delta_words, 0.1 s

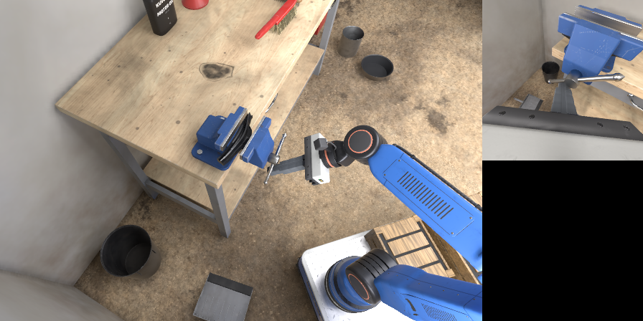R 72 820 407, -79 61 7, 8 -1 100, 0. Camera 825, -2 88 47, 100 3 0

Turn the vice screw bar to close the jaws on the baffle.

R left 10 up 53 near 20 ccw 1 open 1
